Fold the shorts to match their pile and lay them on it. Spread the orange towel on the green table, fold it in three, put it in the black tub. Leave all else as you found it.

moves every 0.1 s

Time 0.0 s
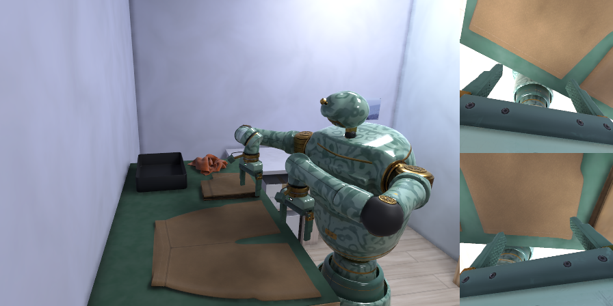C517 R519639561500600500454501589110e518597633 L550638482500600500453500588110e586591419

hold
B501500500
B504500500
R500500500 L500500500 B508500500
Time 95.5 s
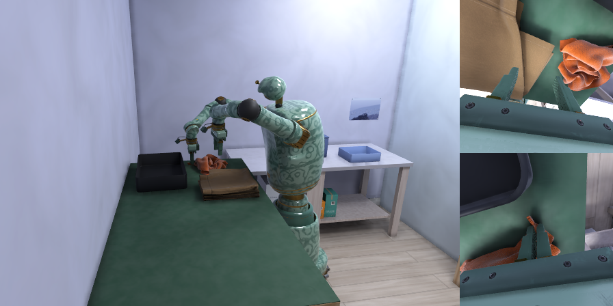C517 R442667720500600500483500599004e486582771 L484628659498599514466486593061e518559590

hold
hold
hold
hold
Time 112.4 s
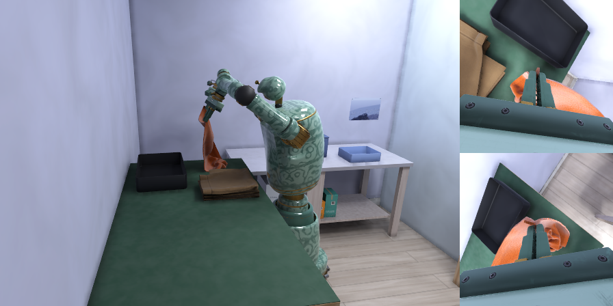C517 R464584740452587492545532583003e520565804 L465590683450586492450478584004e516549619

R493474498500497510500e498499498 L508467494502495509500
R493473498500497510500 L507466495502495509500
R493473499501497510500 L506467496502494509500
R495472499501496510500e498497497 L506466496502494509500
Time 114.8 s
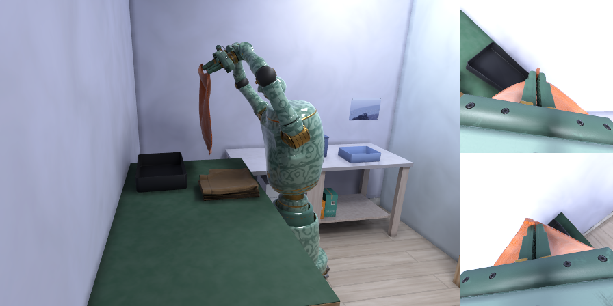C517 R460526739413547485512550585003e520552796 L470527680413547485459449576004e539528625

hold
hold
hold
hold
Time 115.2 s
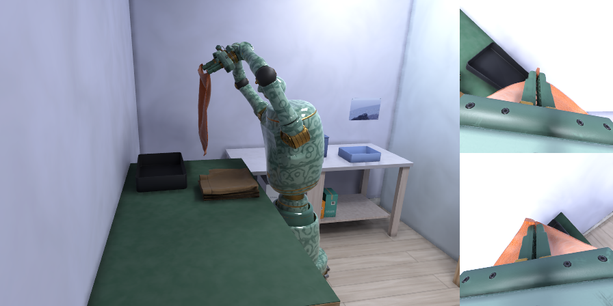C517 R460526739413547485512550585003e520552796 L470526680413548485459449576004e539528625

hold
hold
hold
hold
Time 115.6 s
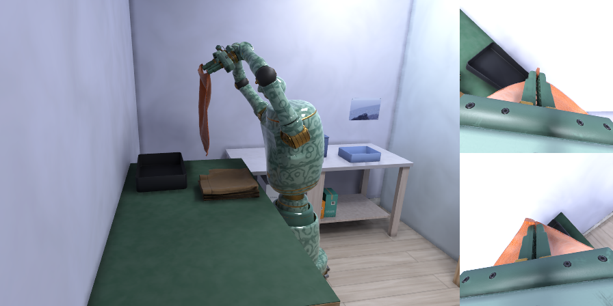C517 R460526739413547485513550585003e520552796 L470526680413548485459449576004e539528625

hold
hold
hold
hold
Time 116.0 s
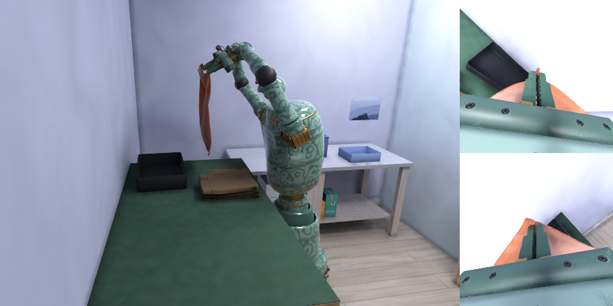C517 R460526739413547485513550585003e520552796 L470526680413548485459449576004e539528625

hold
hold
hold
hold
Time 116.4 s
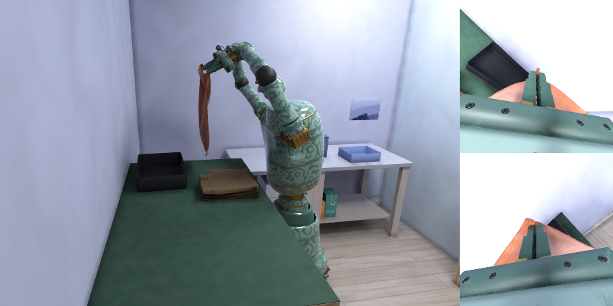C517 R460526739413547485513550585003e520552796 L470526680413548485459449576004e539528625

hold
hold
hold
hold
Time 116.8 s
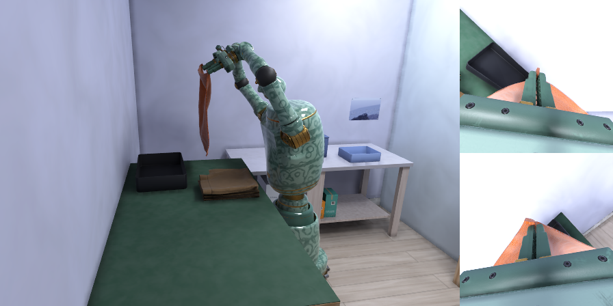C517 R460526739413547485513550585003e520552796 L470526680413548485459449576004e539528625

hold
hold
hold
hold
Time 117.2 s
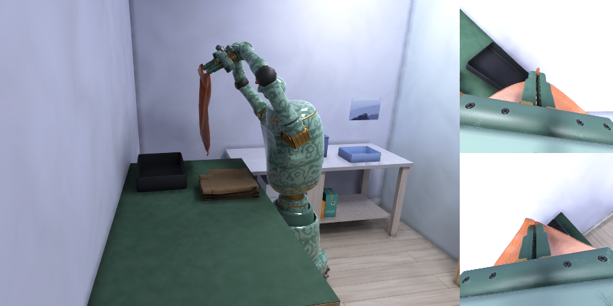C517 R460526739413547485513550585003e520552796 L470526680413548485459449576004e539528625

hold
hold
hold
hold
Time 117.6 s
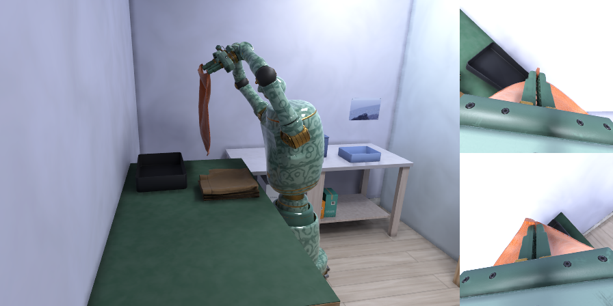C517 R460526739413547485513550585003e520552796 L470526680413548485459449576004e539528625

hold
hold
hold
hold
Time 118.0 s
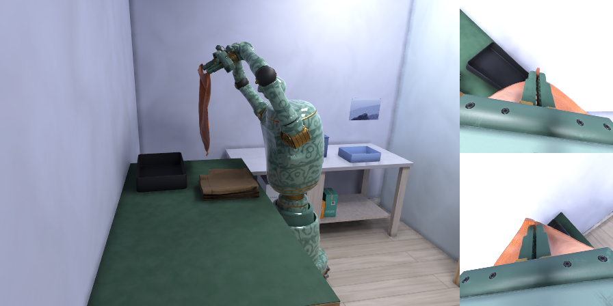C517 R460526739413547485513550585003e520552796 L470526680413548485459449576004e539528625

hold
hold
hold
hold
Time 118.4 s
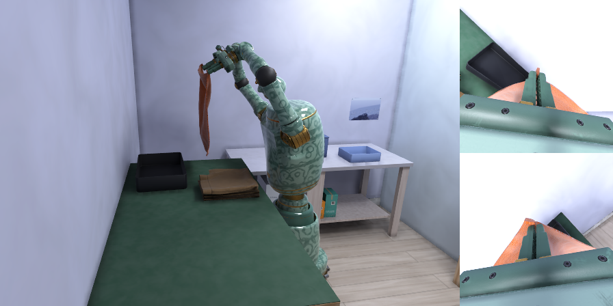C517 R460526739413547485513550585003e520552796 L470526680413548485459449576004e539528625

hold
hold
B500501500
B500505500
B499511500
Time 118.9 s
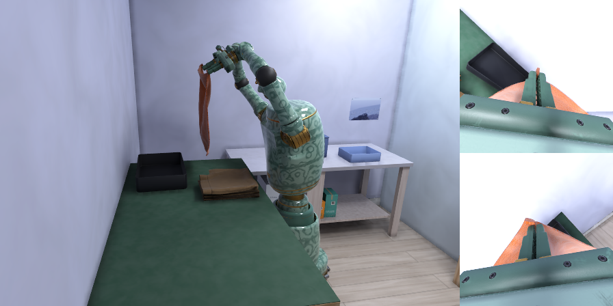C517 R460526738413547485512551585003e520552795 L470527679413548485459449576004e539528624

B499518500
B499526500
B499533500
B498538500
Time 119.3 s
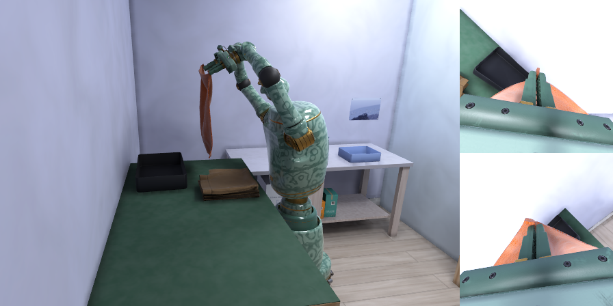C517 R462526726413547485512551585003e522552785 L473527666413548485459449576004e542528614

B498544501
B498549501
B498553500
B497557500
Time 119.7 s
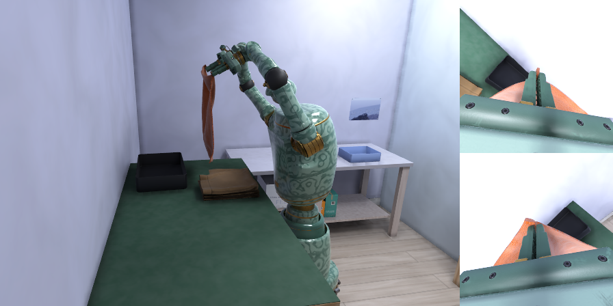C517 R467526704413547485512550585003e527552764 L477527644413548485459449576004e546528593

B497561500
B497563501
B497565501
B497566501
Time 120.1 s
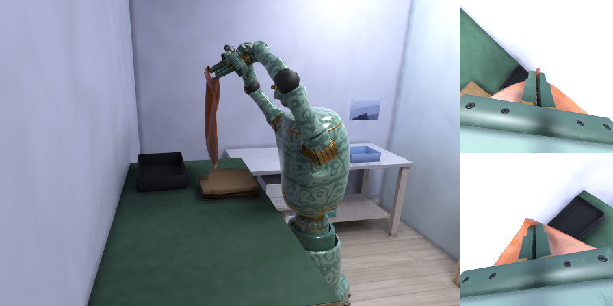C517 R473526676413547485512550585003e532552736 L483527617413548484458449576004e552528566

B497566500
B497565500
B497563500
B498560501
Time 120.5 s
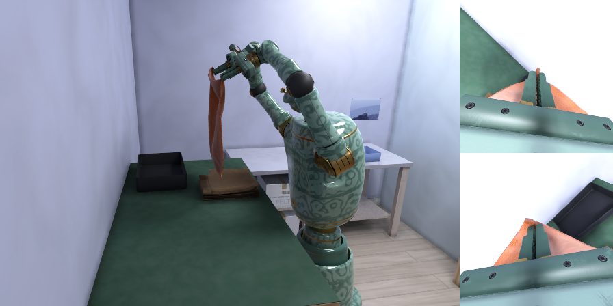C517 R479526648413547485512550586003e539552708 L490526588413548484458449575004e559528538

B498557501
B497554500
B497550500
B498544500
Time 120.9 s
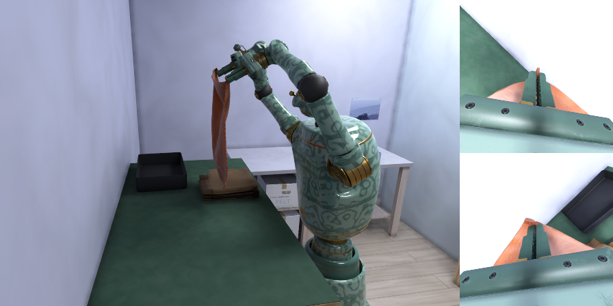C517 R484526625413547485512550586003e544552685 L495526565413547484458449575004e564528514

B499539501
B499533501
B499526500
B499519500
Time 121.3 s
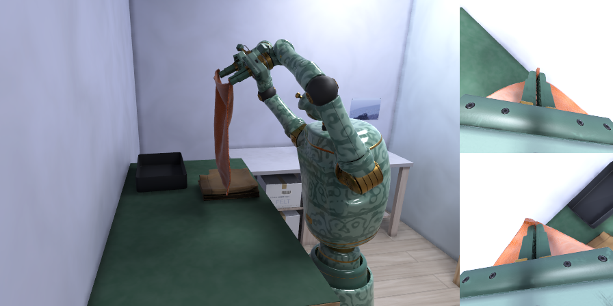C517 R487526611413547485512550586003e547552670 L498526552413548484458449575004e567528499

B499512500
hold
hold
hold
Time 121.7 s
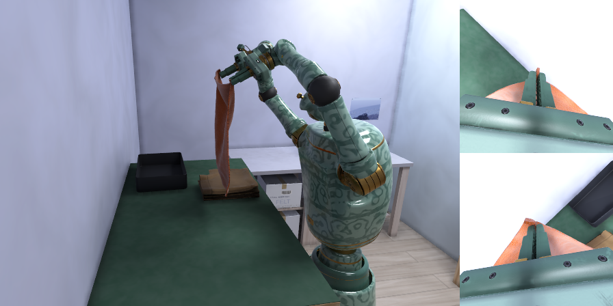C517 R487526610413547484512550585003e547552667 L498527551413548484458449575004e568528496

hold
hold
hold
hold
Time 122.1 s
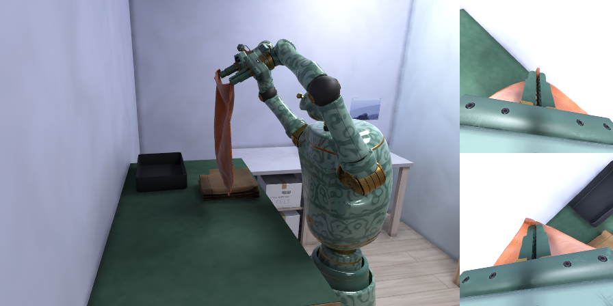C517 R487526610413547484512550586003e547552667 L498526551413548484458449575004e568528496

hold
hold
hold
R502500498 L502499498
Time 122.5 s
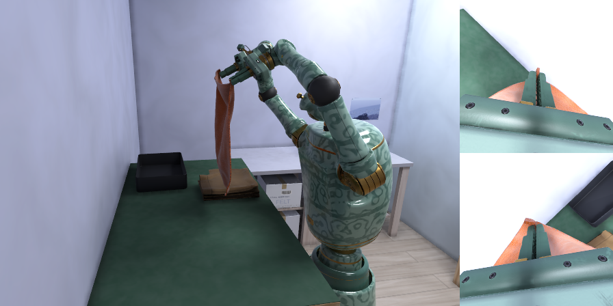C517 R487526610413547484512550585003e547552667 L498526551413548484458449575004e568528496

R504500495500500499500 L504500495500500499500
R507499489500500498500 L507500489500500498500
R509500485501500497500 L509500484501500498500
R511501482501500497500 L511500482501500497500
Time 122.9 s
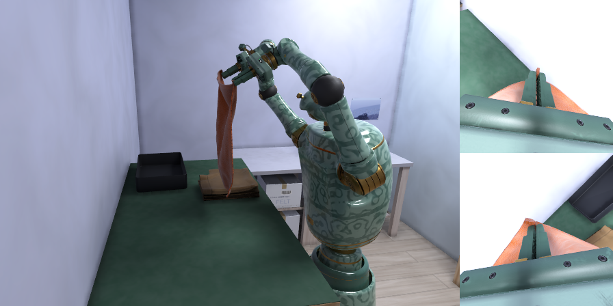C517 R490526605415550485514549586003e547550665 L501527545415550485457450575004e569527492

R513501481500500497500 L513501481501500496500
R514501481500500496500 L514501481501500496500e503501481
R513501482501500496500 L514501481500500496500e500503482
R513501482501500496500 L512501481500500496500e502502483
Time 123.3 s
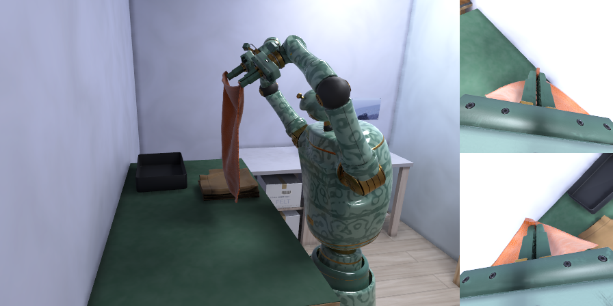C517 R496527596418555486517548586003e547545660 L507527537418555485455452575004e570528483

R513502483501500496500 L512501483501500496500e505500484
R514502484501500496500 L514502484501500496500e507500485
R514502485500500496500 L514502484500500496500e507500485
R513502485500500496500 L513502484500500496500e507500486
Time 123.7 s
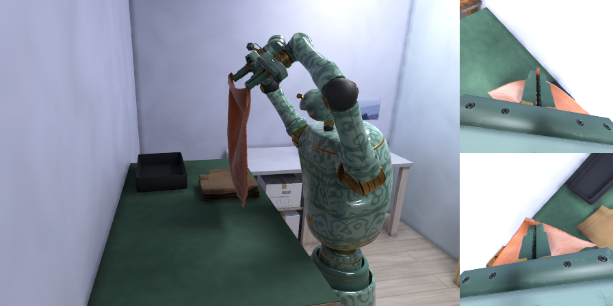C517 R502528589421560486520546587003e548540654 L512528530421560486452454575004e573528476

R513502485501500496500 L513502485501500496500e504502487
R514503486501500497500 L514502486501500496500e501504488
R514503487501500497500 L513502486500500496500e503503489
R513503488500500496500 L513502487500500496500e506501490
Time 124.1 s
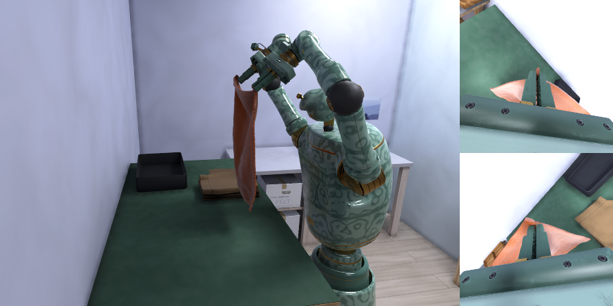C517 R507529583425564487522544587003e548537650 L518530524425564487450456575004e575529470

R513503489500500496500 L513502488501500496500e507500490
R513503489501500496500 L513503489501500496500e507500490
R514504490501500495500 L513503489500499495500e507500491
R514505491501500494500 L514504490501499494500
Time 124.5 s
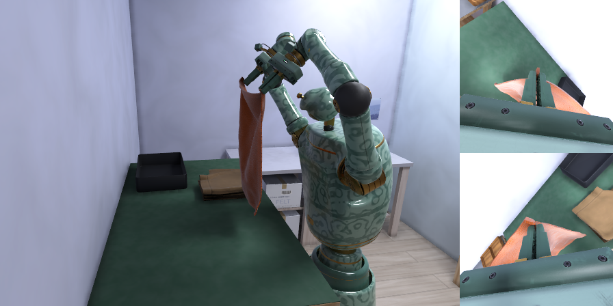C517 R513531578429570488525541588003e549534646 L523531519429570488447459574004e578529466

R515505492501500494500 L515505491501500494500
R516506493501500494500 L517506492501500494500
R518508493501500494500 L518507493501500494500
R519509495501500494500 L519509495501500494500
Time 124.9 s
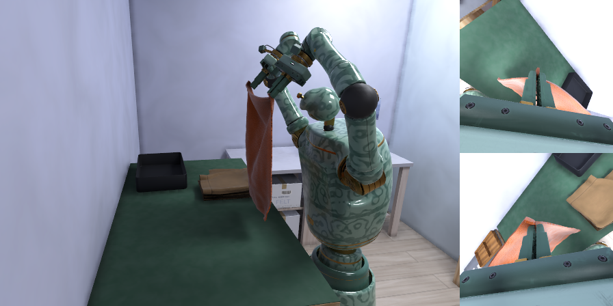C517 R520535575436576489529537588003e550532643 L531534515435576489444462573004e581530462

R520509496501500494500 L520509495501499493500
R520510497501500494500 L521510496501499493500
R521511498501500494500 L521511497501500494500
R521511499501500494500 L521512498501500494500
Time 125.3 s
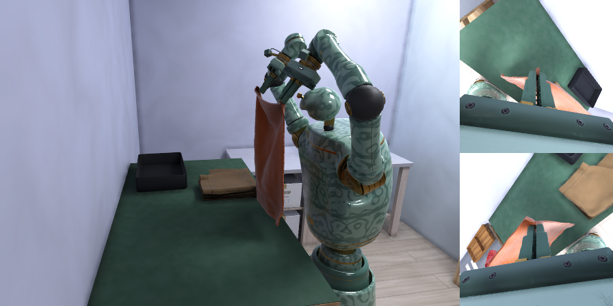C517 R529539574443581490532534589003e551531642 L540539514443581491440466573004e583531458

R521512500502500493500 L521511499501500493500
R519511500501500494500 L520510500500500494500
R516509500501500495500 L517509500500500495500
R512506501 L512506500
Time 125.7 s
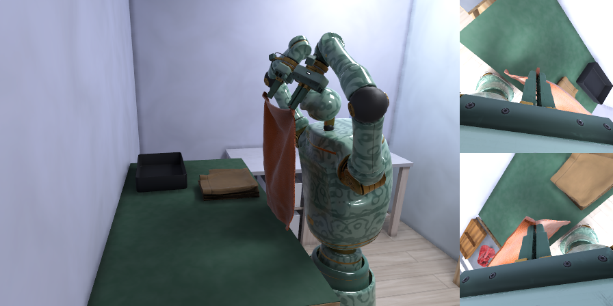C517 R537544574450586491534529589003e551531641 L547544514449586491438470572004e585531456

R507503500500500498500 L507504500501500498500
R504501500
L501500500500500499500
hold
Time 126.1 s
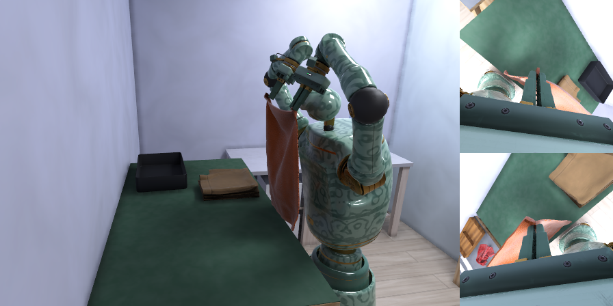C517 R538544574451587491535529589003e550531641 L549544514451587492437471572004e585532456

hold
hold
hold
hold
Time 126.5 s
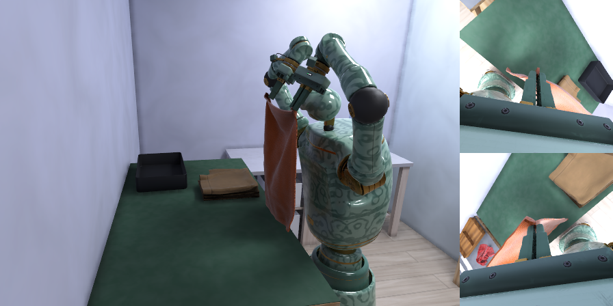C517 R538544574451587491535529589003e550531641 L549544514451587492437471572004e585532456

hold
hold
hold
hold
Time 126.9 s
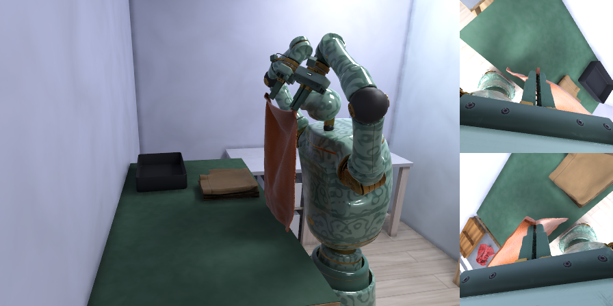C517 R538544574451586491535529589003e550531641 L549544514451587492437471572004e585532456

hold
hold
hold
hold
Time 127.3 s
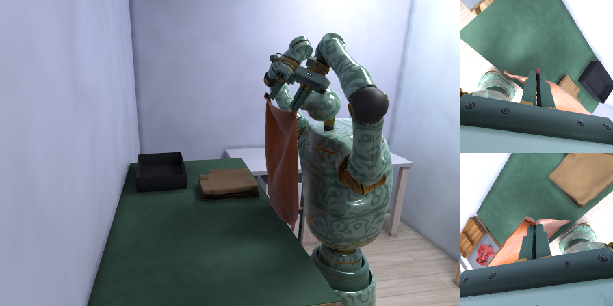C517 R538544574451586491535529589003e550531641 L549544514451587492437471572004e585532456

hold
hold
hold
hold
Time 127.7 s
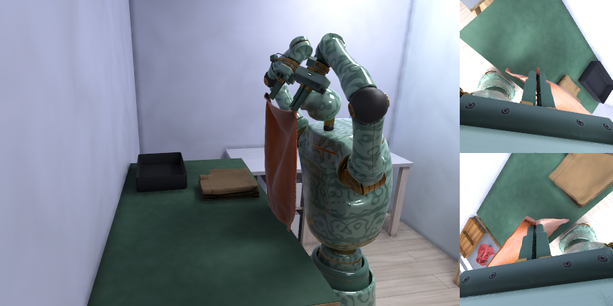C517 R538544574451586491535529589003e550531641 L549544514451587492437471572004e585532456

hold
hold
hold
hold
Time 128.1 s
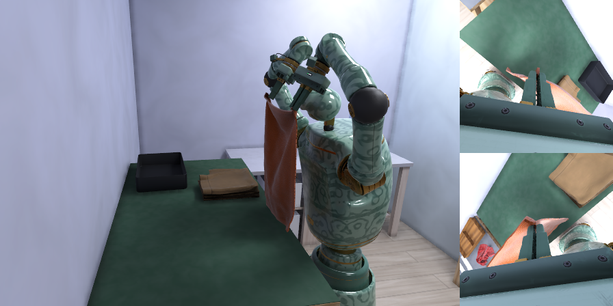C517 R538544574451586491535529589003e550531641 L549544514451587492437471572004e585532456

hold
hold
hold
hold
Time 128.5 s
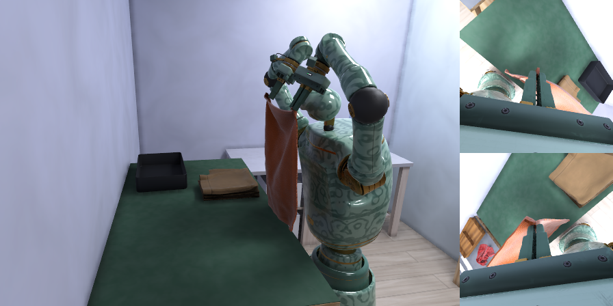C517 R538544574451586491535529589003e550531641 L549544514451587492437471572004e585532456

hold
hold
hold
hold
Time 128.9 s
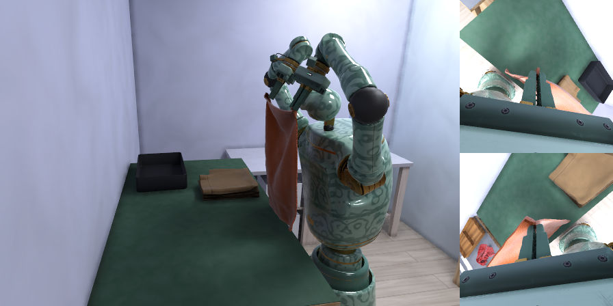C517 R538544574451586491535529589003e550531641 L549544514451587492437471572004e585532456

hold
hold
hold
hold
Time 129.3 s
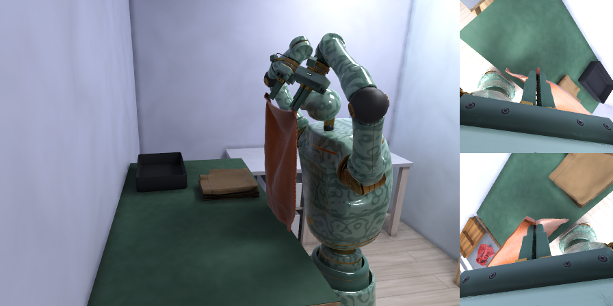C517 R538544574451586491535529589003e550531641 L549544514451587492437471572004e585532456

hold
hold
hold
hold
hold
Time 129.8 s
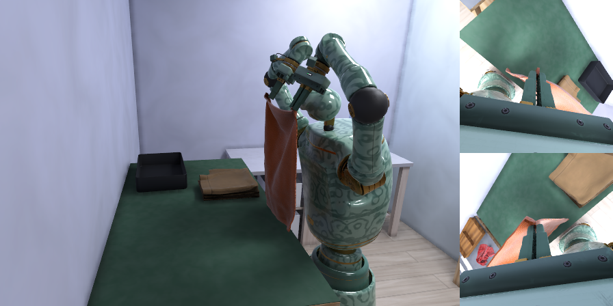C517 R538544574451586491535529589003e550531641 L549544514451587492437471572004e585532456

hold
hold
hold
hold
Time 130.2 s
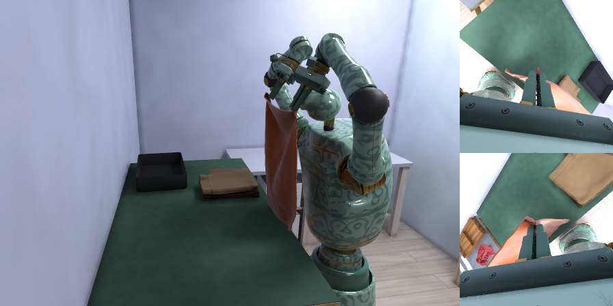C517 R538544574451586491535529589003e550531641 L549544514451587492437471572004e585532456

hold
hold
hold
hold
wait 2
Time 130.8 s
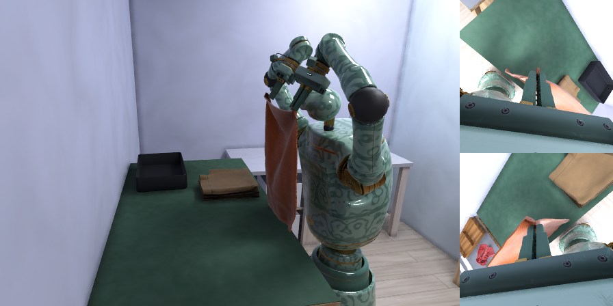C517 R538544574451586491535529589003e550531641 L549544514451587492437471572004e585532456

hold
hold
hold
hold
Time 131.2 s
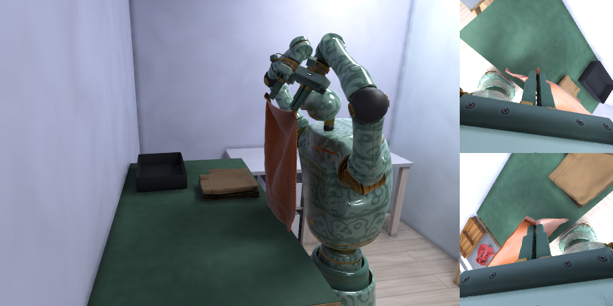C517 R538544574451586491535529589003e550531641 L549544514451587492437471572004e585532456

hold
hold
hold
hold
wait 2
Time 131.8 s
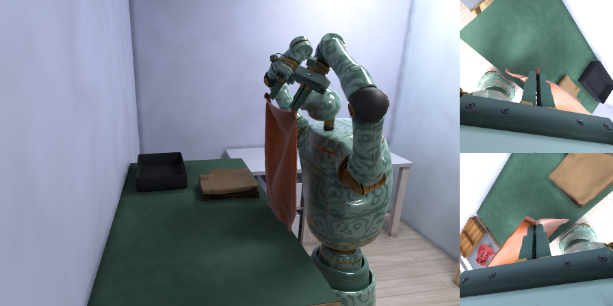C517 R538544574451586491535529589003e550531641 L549544514451587492437471572004e585532456

hold
hold
R499503500e495503498 L499503500
R496508500501501500500e491505499 L497508499
R492515500501501499500 L493515497500499499500
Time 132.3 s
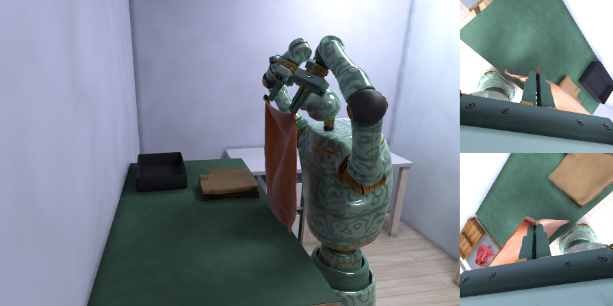C517 R537547574451587492535528589003e548532641 L547547513451587492437471572004e584533455

R489520500 L490520496
R484523500500500498500 L485523495500500498500e481515492
R480524499501500498500 L481524495e479516493
R477522496501500498500 L478523495500500498500
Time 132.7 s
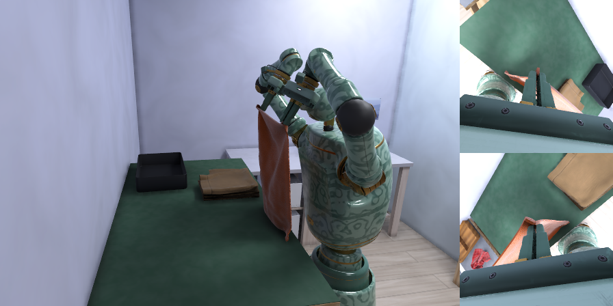C517 R529557573453588493536527589003e540538642 L540557511453588492436473572004e576539452

R476520495500500498500 L476521496500500498500
R476520496 L475520496500500498500
R475521496500500499500 L475520496500500498500
R475521496 L475521496
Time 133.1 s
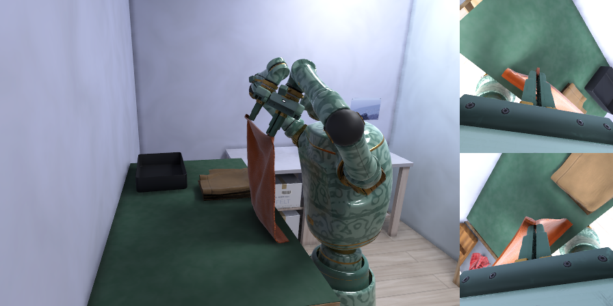C517 R518567571455589493537526589003e533545641 L529567509456589492435475572004e569545450

R476522496501500499500 L476522496
R477522496 L477522496500500500500
R478522496 L477522496
R478523496e485520499 L477522496
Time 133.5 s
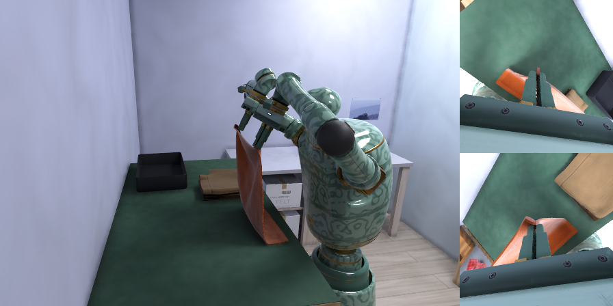C517 R507577569456590494537525589003e527551641 L518577507456589492435475572004e563552448

R477523496 L478522496500500500500
R477523496500499499500 L477523496
R478522496 L478523496
R478523496 L478523497501500499500
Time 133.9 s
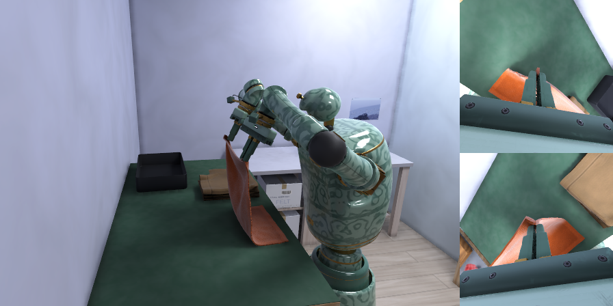C517 R497588567457590493537524590003e522559640 L507588506457590492435475572004e559558447

R478523496 L478523497
R478523496 L477523496500500501500e489518499
R477522496499500501500 L477523496e490519498
R477523496499500502500 L478523496499500502500e490518500
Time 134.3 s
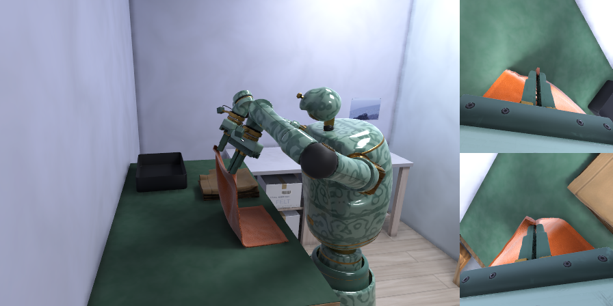C517 R486598565456590493537525590003e518567639 L497598504456590492435475572004e554566446

R477523496 L478523497e491516500
R478523496500500502500 L477523497500500502500
R478523496500500502500 L478523496500500502500
R478523496499500502500 L478524496500500502500
